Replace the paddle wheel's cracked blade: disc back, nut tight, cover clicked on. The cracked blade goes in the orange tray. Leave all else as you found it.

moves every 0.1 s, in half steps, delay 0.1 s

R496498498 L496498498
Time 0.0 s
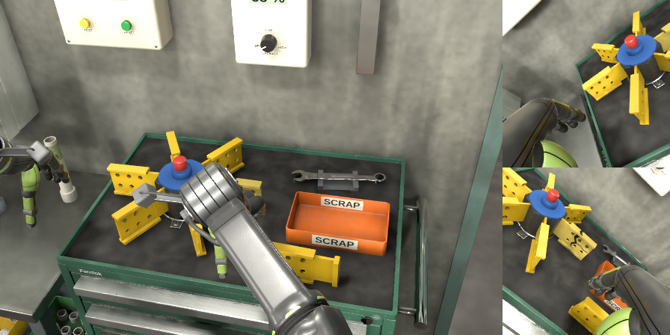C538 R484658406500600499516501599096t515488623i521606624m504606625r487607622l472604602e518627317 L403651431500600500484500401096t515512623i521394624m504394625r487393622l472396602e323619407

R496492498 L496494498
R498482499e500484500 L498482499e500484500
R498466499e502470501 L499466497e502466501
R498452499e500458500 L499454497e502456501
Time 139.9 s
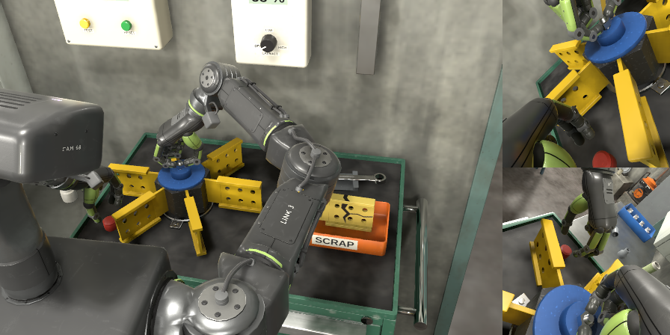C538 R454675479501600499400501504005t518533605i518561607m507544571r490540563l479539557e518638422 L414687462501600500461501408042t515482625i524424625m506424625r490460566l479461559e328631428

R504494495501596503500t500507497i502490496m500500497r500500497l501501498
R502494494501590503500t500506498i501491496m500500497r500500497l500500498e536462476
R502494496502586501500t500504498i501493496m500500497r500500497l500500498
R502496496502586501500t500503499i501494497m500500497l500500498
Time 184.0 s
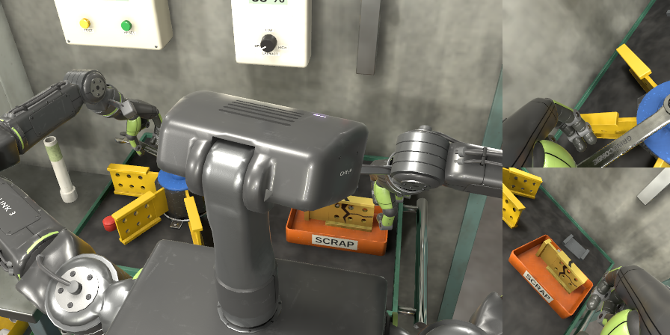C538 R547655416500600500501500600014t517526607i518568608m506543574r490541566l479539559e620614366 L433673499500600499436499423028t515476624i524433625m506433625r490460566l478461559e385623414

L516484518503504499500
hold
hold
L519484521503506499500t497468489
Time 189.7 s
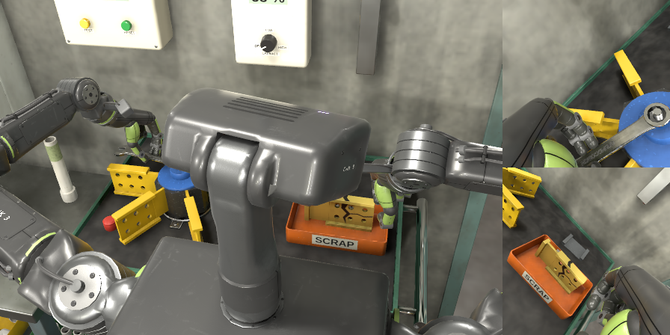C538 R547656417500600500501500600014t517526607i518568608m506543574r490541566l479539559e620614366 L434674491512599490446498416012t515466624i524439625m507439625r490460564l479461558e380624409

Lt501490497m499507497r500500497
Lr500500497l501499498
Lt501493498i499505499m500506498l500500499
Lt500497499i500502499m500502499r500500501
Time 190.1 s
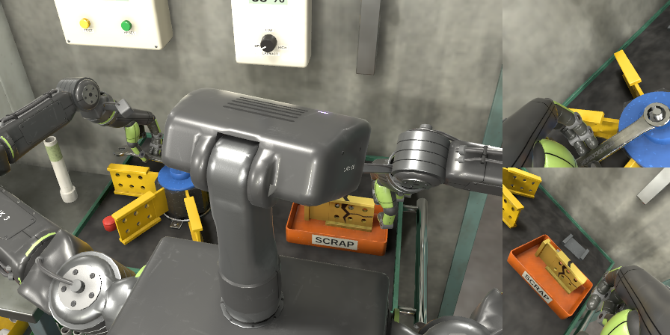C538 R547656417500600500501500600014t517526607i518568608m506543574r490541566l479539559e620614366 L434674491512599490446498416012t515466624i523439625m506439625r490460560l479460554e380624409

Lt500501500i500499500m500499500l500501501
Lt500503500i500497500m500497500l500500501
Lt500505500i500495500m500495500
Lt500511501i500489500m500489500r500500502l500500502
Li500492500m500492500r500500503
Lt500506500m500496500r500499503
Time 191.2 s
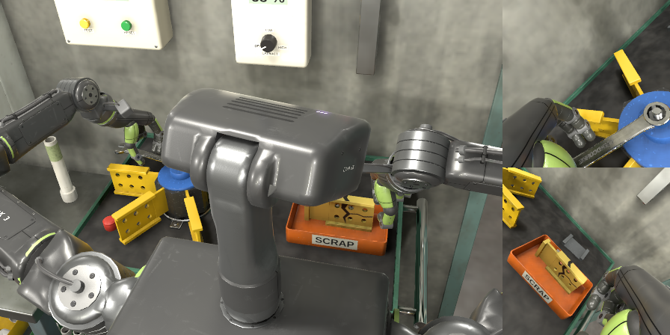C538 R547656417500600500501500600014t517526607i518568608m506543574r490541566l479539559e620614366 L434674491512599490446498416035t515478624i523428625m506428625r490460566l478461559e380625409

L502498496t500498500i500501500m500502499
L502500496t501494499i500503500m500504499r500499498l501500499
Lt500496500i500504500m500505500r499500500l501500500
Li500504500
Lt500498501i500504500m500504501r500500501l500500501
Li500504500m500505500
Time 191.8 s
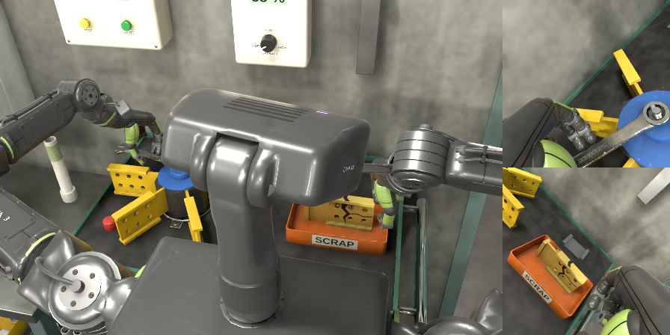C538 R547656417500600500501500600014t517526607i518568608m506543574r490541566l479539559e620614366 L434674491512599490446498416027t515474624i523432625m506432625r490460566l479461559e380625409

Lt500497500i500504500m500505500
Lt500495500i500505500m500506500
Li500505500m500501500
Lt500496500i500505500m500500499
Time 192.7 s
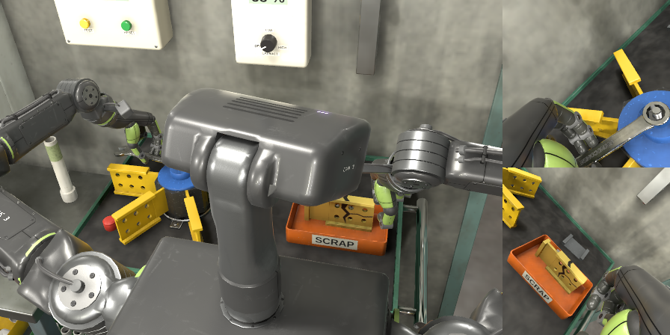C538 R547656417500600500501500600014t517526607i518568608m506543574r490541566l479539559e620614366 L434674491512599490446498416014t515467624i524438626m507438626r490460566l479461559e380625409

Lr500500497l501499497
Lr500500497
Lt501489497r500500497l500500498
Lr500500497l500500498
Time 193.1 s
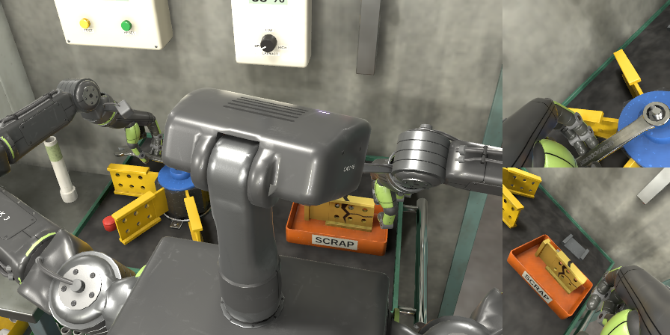C538 R547656417500600500501500600014t517526607i518568608m506543574r490541566l479539559e620614366 L434674491512599490446498416013t515467624i524439625m506439625r490460561l479460555e380625409

hold
Lt501492497i499505498m500505498l500500499
Lt500497499i500502499m500502499r500500501
Lt500501500i500499500m500499500l500500501
Lt500503500i500497500m500497500
Lt500505500i500495500m500495500
Lt500510500i500489500m500490499r500500502l500500502
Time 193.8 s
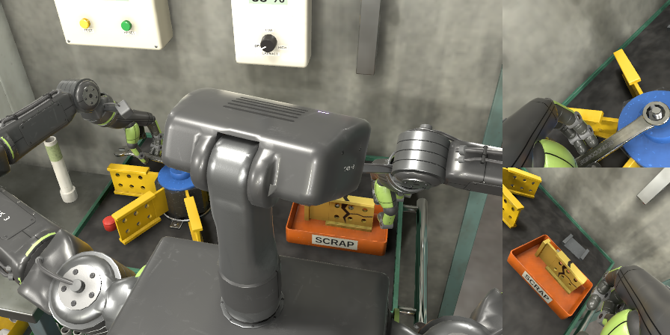C538 R547656417500600500501500600014t517526607i518568608m506543574r490541566l479539559e620614366 L434674491512599490446498416017t515469624i524437625m506436626r491460560l479460554e380625409

Li500492500m500492500r500499503l500501504
Lr500500504
Lm500499500r499500503
Ll500500502
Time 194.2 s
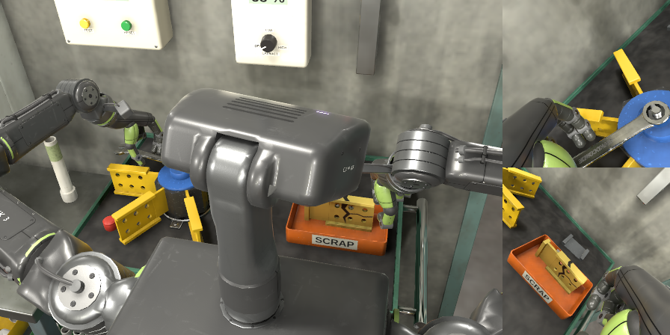C538 R547656417500600500501500600014t517526607i518568608m506543574r490541566l479539559e620614366 L434674491512599490446498416035t515478624i524428625m506427625r491459563l478461558e380625409

Lr500500502
hold
Lr500500501
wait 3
L501498498501500498500t500497500i500503500m500503500
L501500498500500496500i499502500m500502500r500500499
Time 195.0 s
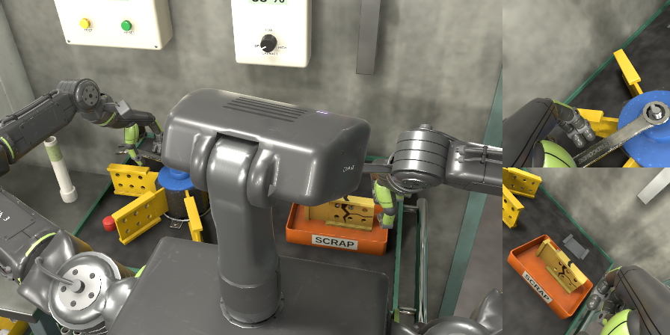C538 R547656417500600500501500600014t517526607i518568608m506543574r490541566l479539559e620614366 L434674491512599490446498416036t515478624i524428625m506427625r490460566l478461560e380625409

Lt500497500i500504500m500504500r500500501
Lt500497500i500505500m500505500r500500501
hold
Lt500497500i500505500m500505500
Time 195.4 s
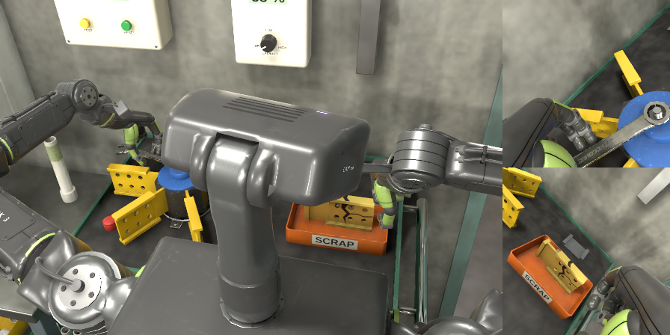C538 R547656417500600500501500600014t517526607i518568608m506543574r490541566l479539559e620614366 L434675491514599490446499416026t515474624i524433625m506433625r490460567l478461560e380625409

Lt500497500i500505500m500505500r500500499
Li500505500m500505500
Lt500497500i500505500m500505500
Lt500497500i499500500m500499500
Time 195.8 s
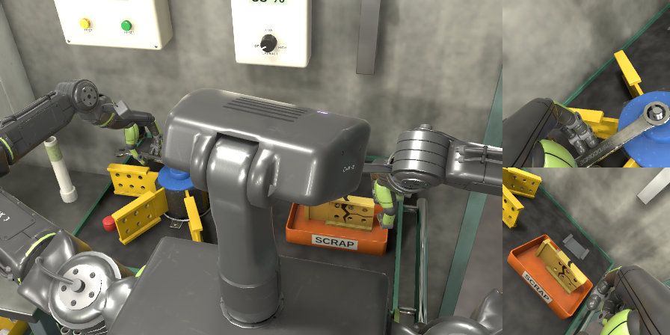C538 R547656417500600500501500600014t517526607i518568608m506543574r490541566l479539559e620614366 L434675491514599490446499416018t515471624i524438626m506438626r490460566l478461560e380625409

Lt500497501i500499500
Lt500496501
Lt500495500
Lt500494500
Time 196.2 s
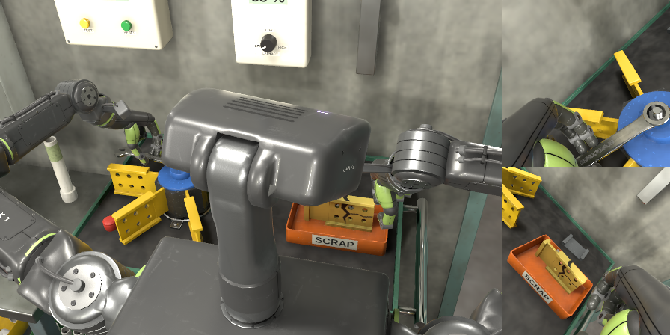C538 R547656417500600500501500600014t517526607i518568608m506543574r490541566l479539559e620614366 L434675491514599490446499416016t515468625i524437626m506436626r490460566l478461560e380625409

Lt500495498i499504499m500503499
Lt500491497i499507498m500505498r500500498l501499498
Lt501487495i499509497m500507497r500500497
Lr500500497l501499497
Lr500500497
Lt501487496r500500497l500500498
Lr500500497l500500498
hold
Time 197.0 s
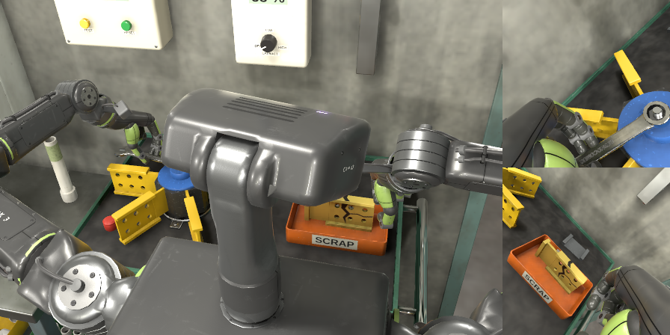C538 R547656417500600500501500600014t517526607i518568608m506543574r490541566l479539559e620614366 L434675491514599490446499416013t515466624i524439625m507438625r490460562l479460556e380625409

Lr500499497l500499498
hold
L501494498501500503500t502482494i498509497m499507497r500499498l500499498
L501490498503500503500t502481493m499508497r500499498l500499498
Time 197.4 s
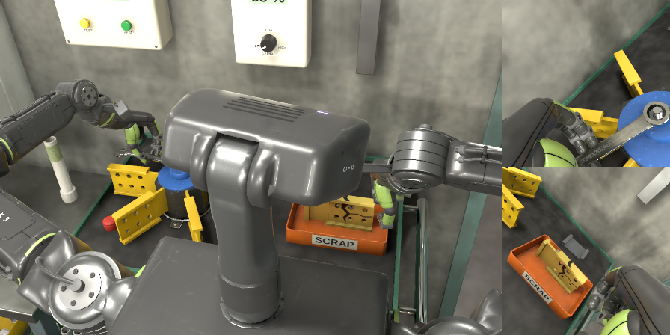C538 R547656417500600500501500600014t517526607i518568608m506543574r490541566l479539559e620614366 L434675491514599490446499416013t515466624i524439625m507438625r490459558l478459553e380625409

L501488498503500503500i498510497
L499490497503500503500r500499499
L499490497
hold
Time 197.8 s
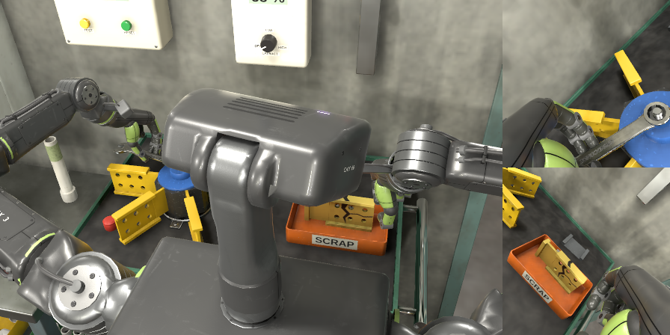C538 R547656417500600500501500600014t517526607i518568608m506543574r490541566l479539559e620614366 L434673491511599491446499416012t516465624i524438625m506438625r490458556l478458551e380625408

L501492498
L503492497
Lr499499499
L504494495
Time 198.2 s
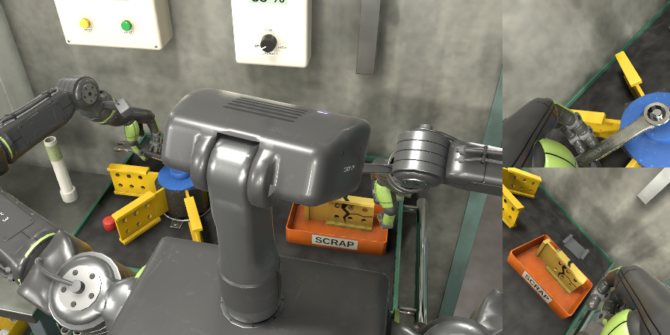C538 R547656417500600500501500600014t517526607i518568608m506543574r490541566l479539559e620614366 L434673491511599492446499416012t516465624i524438626m506437625r490458556l478458551e380624408

hold
hold
L501494498
L500494500
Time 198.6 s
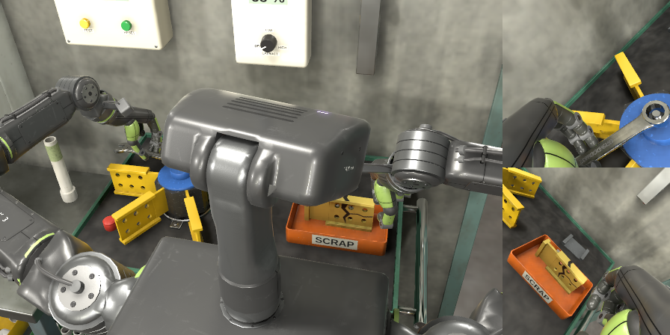C538 R547656417500600500501500600014t517526607i518568608m506543574r490541566l479539559e620614366 L434672491511599491446499416012t515465624i524438626m506437625r490457556l478458551e380624408

L500492500
hold
L502494496
L502494496
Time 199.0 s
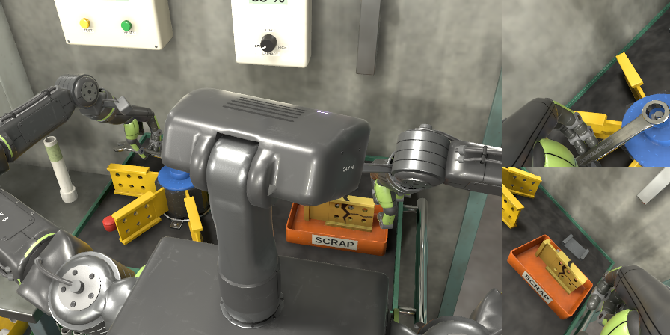C538 R547656417500600500501500600014t517526607i518568608m506543574r490541566l479539559e620614366 L434672492511599491446499416012t515465624i524438626m506437625r490457556l478458551e380624408

hold
hold
hold
L502486496
L502474496
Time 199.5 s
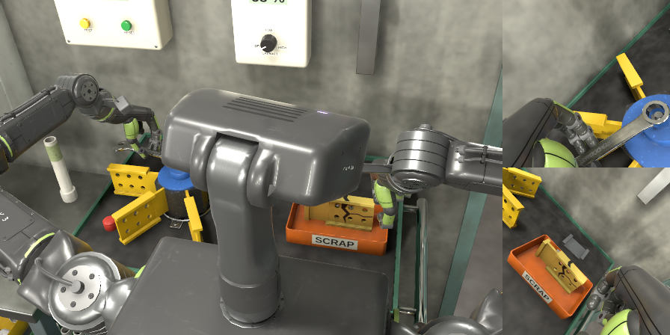C538 R547656417500600500501500600014t517526607i518568608m506543574r490541566l479539559e620614366 L434671492511599491446499416012t515465624i524438626m506437625r490457556l478458551e380624408

L506464496503500503500
L517462496504498506500
L541460496508494512500
L567464496512490518500e524460519
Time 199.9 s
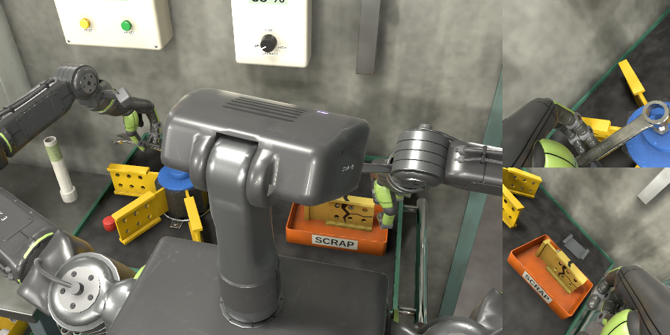C538 R547656417500600500501500600014t517526607i518568608m506543574r490541566l479539559e620614366 L435666491509599493446499416012t515465624i524438626m506437625r490457556l478458551e381622409

L591478496511488516500e538454532
L602492496506488507500e550458541
L606502498501486503500e555464544
L605502500500486500500e563464545
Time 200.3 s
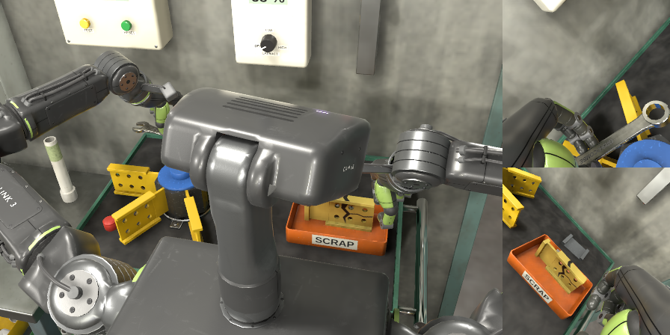C538 R548656417500600500501500600014t517526607i518568608m506543574r490541566l479539559e620614366 L452661492499600500453499412012t515465624i524438626m506437625r490457556l478458551e388614415

L603502499500486500500
L604502497500486500500
L604502497501486498500
L603504499501486498500e588476538
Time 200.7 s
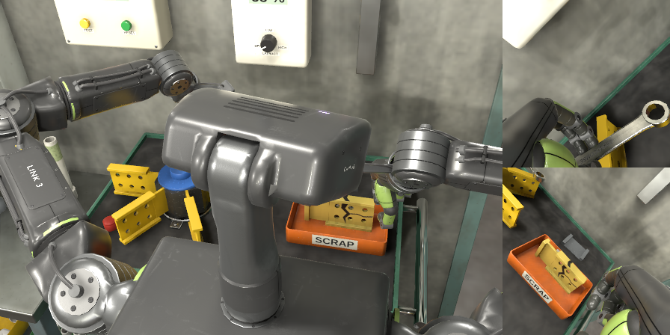C538 R547656417500600500501500600014t517526607i518568608m506543574r490541566l479539559e620614366 L475662492499600500463499407012t515465624i524438626m506437625r490457556l478458551e403607424

L605502500502486501500e596476535
L603502499500486500500e602482531
L603502499500486500500
L601506498500486500500
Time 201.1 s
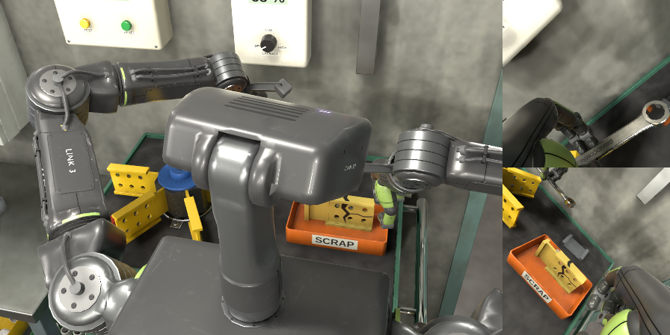C538 R548655417500600500501500600014t517526607i518568608m506543574r490541566l479539559e620614366 L497664492499600500472499404012t515465624i524438626m506437625r490457556l478458551e423602432

L592512499503488499500
L579520499503490499500t502483494i498511496
L564528497503492499500e575516508
L551534498503492499500e560526508
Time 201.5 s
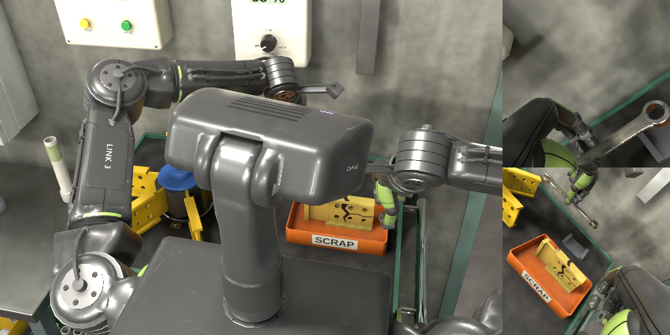C538 R548656417500600500501500600014t517526607i518568608m506543574r490541566l479539559e620614366 L518667493499600500481500402012t515465624i524438625m506437625r490457556l478458551e443604436

L544538499503494499500e549540513
L539544500503496499500e545542511
L539546500503496499500
L540546498504496502500
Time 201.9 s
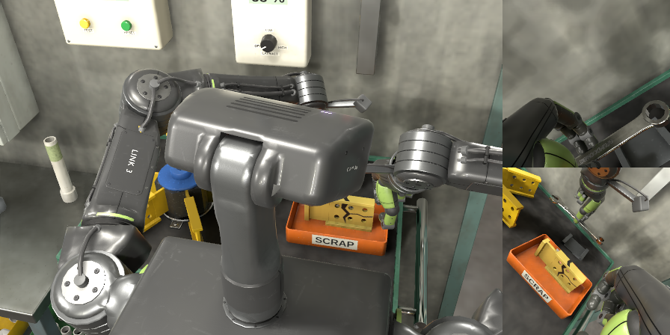C538 R548656417500600500501500600014t517526607i518568608m506543574r490541566l479539559e620614366 L529676493500600502486501401012t515466624i523439625m506438625r490457556l478458551e455610438

L540546498504496502500
L537544496503496499500
L528534497
L518520499503498499500
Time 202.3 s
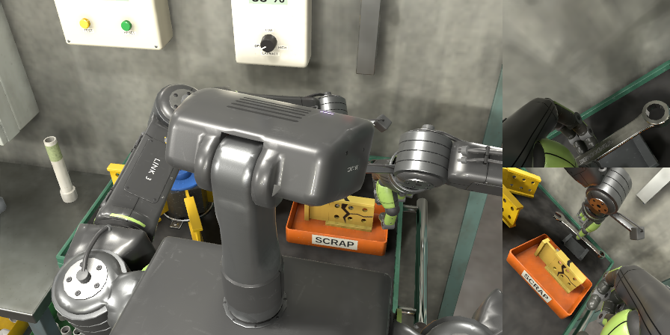C538 R548656417500600500501500600014t517526607i518568608m506543574r490541566l479539559e620614366 L538687493499600503489503401012t515466624i523439625m506438625r490457556l478458551e465618438

L507508499
hold
hold
hold
